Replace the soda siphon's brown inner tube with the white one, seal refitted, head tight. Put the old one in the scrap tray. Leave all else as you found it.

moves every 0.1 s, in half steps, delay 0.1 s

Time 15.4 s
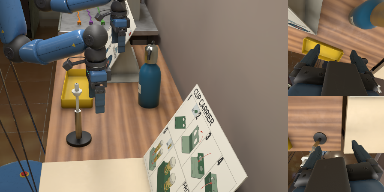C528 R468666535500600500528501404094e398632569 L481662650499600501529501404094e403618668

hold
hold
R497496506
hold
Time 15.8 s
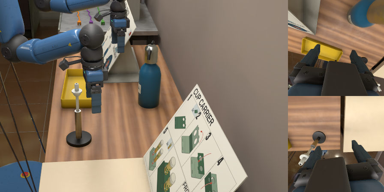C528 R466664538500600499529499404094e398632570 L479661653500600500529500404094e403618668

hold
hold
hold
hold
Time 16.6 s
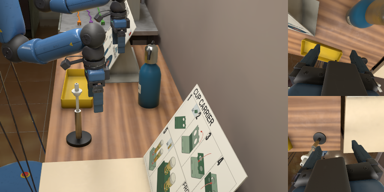C528 R470663538503600501529500404085e400631569 L480663652505600499526498403094e401619669

R578458533506496486500 L521522496497516472500
R582454546507494484500 L521526499496518467500
R579456557506492486500 L523526500496520467500
R570460568504490487500 L521524499496520467500
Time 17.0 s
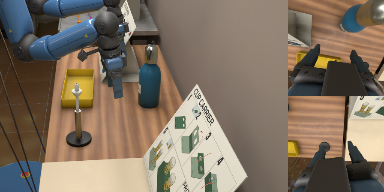C528 R488653548514599505533500406070e411629567 L486668651527596494511491401094e393624671

R565466577503488489500 L520524497496520467500
R555474584500486494500 L521524496496518467500
R545480591499484499500 L521524496496518467500
R533488596499482501500 L521524496496520467500
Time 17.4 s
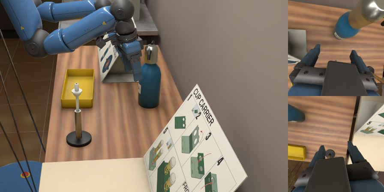C528 R500647566518598507543499410070e419626571 L490674650548587486494488401094e384628673

R525492599497480503500 L520524497496520467500
R521494601496480504500 L520522497495518469500
R518498601496480507500 L518522496493520467500
R518498601496480507500 L518522496495520466500
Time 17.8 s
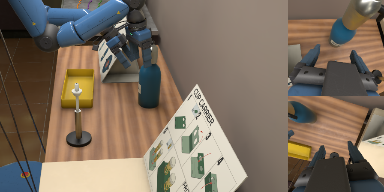C528 R505646589513599506557498418070e426623579 L495679649565572474475488404094e378629676

R518496601496482507500 L518522496496520467500
R518498601497482506500 L517522494496520467500
R516498599497480506500 L517520494496518467500
R515498589496482504500 L516518496497516472500
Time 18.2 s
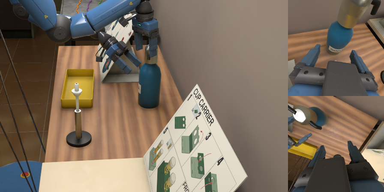C528 R509646611507600504568499427070e434617589 L499684648575553462459493409094e378629677

R514496579496484504500 L511516497497514475500
R514496579497484506500 L510512496497514477500
R515498586497484506500 L509510497497512483500
R515498584496484504500 L507506499499508487500
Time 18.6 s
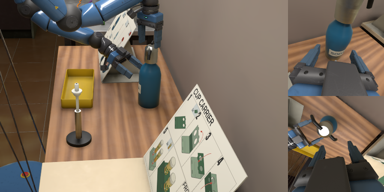C528 R513646630502600501577499436070e441610599 L501687647579540453450498414094e384628678

R512498564497488503500
R507496541499492501500 L500498500500500497500
R501498518
hold
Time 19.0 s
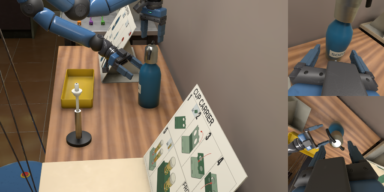C528 R515645640500600499581499441070e444604605 L502688648580537452449500414094e385627678

hold
hold
hold
hold
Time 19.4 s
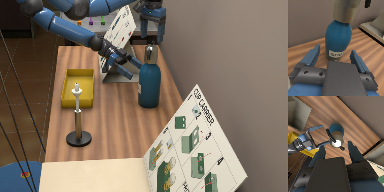C528 R514645640501600500581499441070e444604605 L502688647580537452449500414094e385627678

R501498499
R501498499
hold
hold
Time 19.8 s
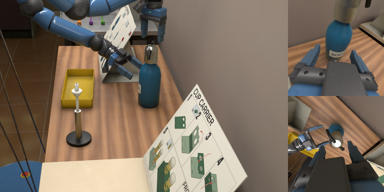C528 R515645640501600500581499441070e444604605 L502688647580537452449500414094e385627678

R499512499500498500500 L510502490
R499528499500494500500 L521506482
R500548497501490501500 L533510476500502500500
R499562496501488501500 L538514473
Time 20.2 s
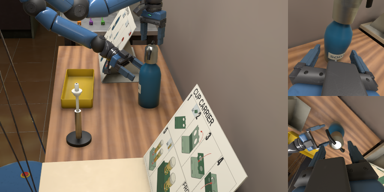C528 R515651639500600500583500445070e444605604 L506689644579537452448500414094e392625677

R499564496500490500500 L534512478
R499556499 L524506485
R497542500500498500500 L511502492
R497528500
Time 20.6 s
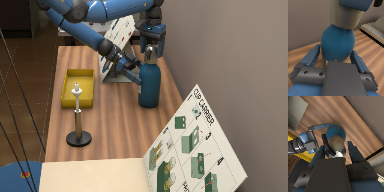C528 R514664639500600500586500449070e443606604 L512691640579537452448500415094e403618674

R499514501
hold
R500498500
R501498499500500500476 L500500500500500500489
hold
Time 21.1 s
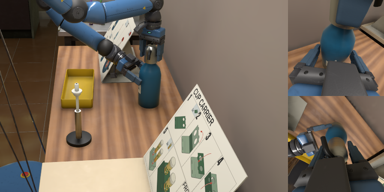C528 R514666639500600500586500449070e443606604 L512691640579537452448500415094e403618674

L500498500
hold
hold
hold
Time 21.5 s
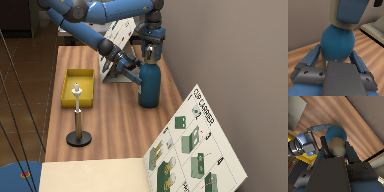C528 R514666639500600500586500449054e443606604 L512691640579537452448500415091e403618675

hold
R500500500500500500490
L500500500500500500490
hold
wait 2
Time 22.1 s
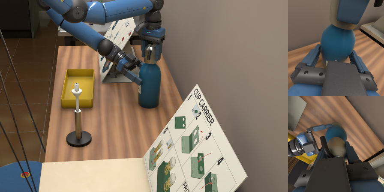C528 R514666639500600500586500449054e443606604 L512691640579537452448500415091e403618674

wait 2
R500498500500472500500
R500498500500442500500
R497498500500426500500
R494498500500422500500 L501500496500504503490
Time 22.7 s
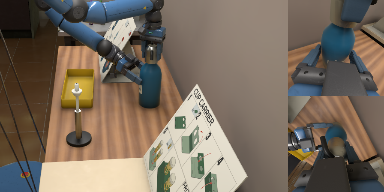C528 R515666639500600500598500478054e443606604 L511691641581537453450500413088e402619674

R496500499500420500500 L503500494500504503490
R497500500499422501500
R497500500499424501500 L503500494499504501500
R496500501500430500500
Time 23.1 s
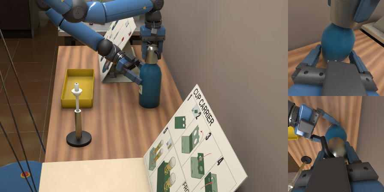C528 R515666639500600500594500535054e443606604 L511691641580537452449500414088e402619675

R496500501500456500500
hold
hold
R500500500500500500500 L500500500500500500500
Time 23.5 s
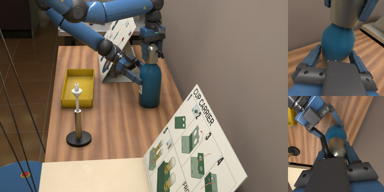C528 R515666639500600500586500552054e443606604 L511691641580537452448500414088e402619675

hold
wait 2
R499500499500500500510 L499500499500500500506
hold
hold
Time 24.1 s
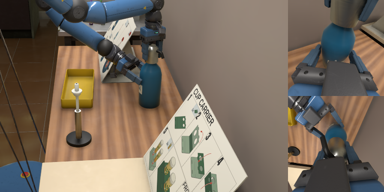C528 R515666639500600500586500552054e443606604 L511691641580537452449500414088e402619675

hold
hold
hold
R500496500
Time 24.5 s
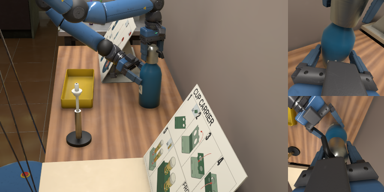C528 R515666639500600500586500552064e443606604 L511691641580537452449500414089e402619675

R499484499500498500500
R499466499
R499438499
R501416496500502500460
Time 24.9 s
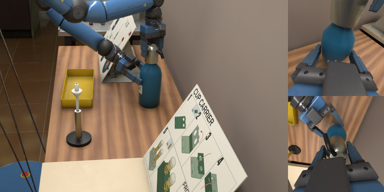C528 R515658639500600500585500553064e443606604 L511691641580537452449500414089e402619675

R506428466500510500460
R506460432500518500460
R505486428501520501500
R505496445499516501460
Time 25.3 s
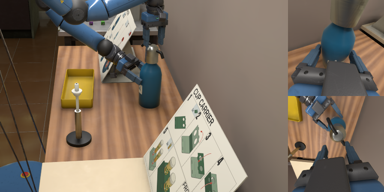C528 R516648627500600501590500543041e444608599 L511691641580537452449500414089e402619675

R502500470499508501466
hold
hold
hold
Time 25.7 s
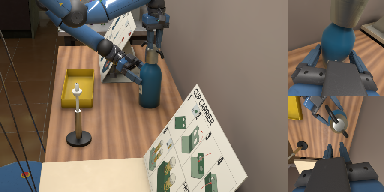C528 R516648624500600500592500540024e444608597 L511691641580537452449500414089e402619675

hold
hold
hold
hold
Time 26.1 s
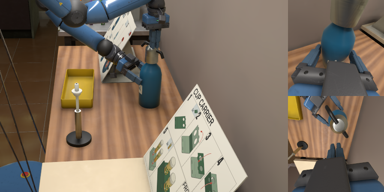C528 R516648624500600500592500540004e444608597 L511691641580537452449500414089e402619675

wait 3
R499498499
R497498500
hold
hold
R499520499500504500500
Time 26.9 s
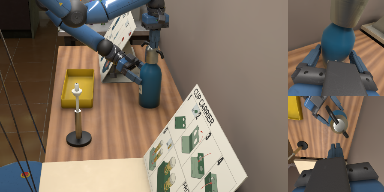C528 R516648624500600500592500540004e443608597 L511691641580537452449500414089e402619675

R503540500500510500500
R524550507500516500500
R547548519501518499500
R551530537500518497500
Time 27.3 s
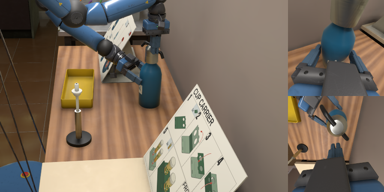C528 R520656625499600500595501531004e447605598 L511691641580537452449500414089e402619675

R548508557499516499500
R536498571500516500500
R509496589501518499500
R477498593501520499500
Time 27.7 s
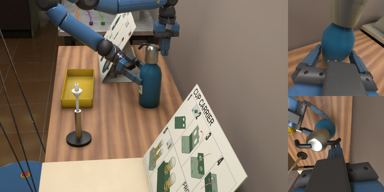C528 R528659638499600500598501519004e456588608 L511691641580537453449500414089e402619675

R446498576501520499500
R423500550500518500500
R414502515500518500500
R411502487501518501500
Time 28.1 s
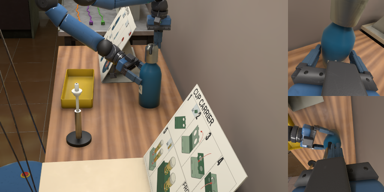C528 R516658652500600500600500504003e445600611 L511691641580536452449500414089e402619675

R421502454501518501500
R437502422500518503500
R469502401500520503500 L503500500
R506502395497520503500
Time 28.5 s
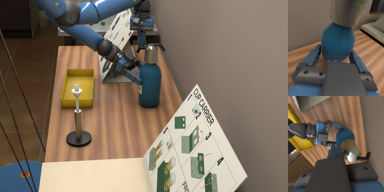C528 R502658641501600501600499490004e432615601 L511691641580537452448501414089e402619674

R546502410497522503500
R581500437499522501500
R595498477500520500500
R590498515500520500500
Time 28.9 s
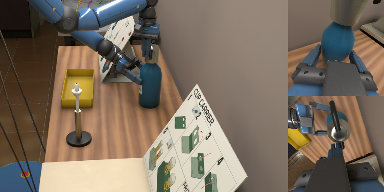C528 R514658625500600500597500474003e443609597 L512690640580537452449500414088e403619674

R576498543499518499500
R549496564499516499500
R526498578499516499500
R495498586501518499500 L497500497503502500508
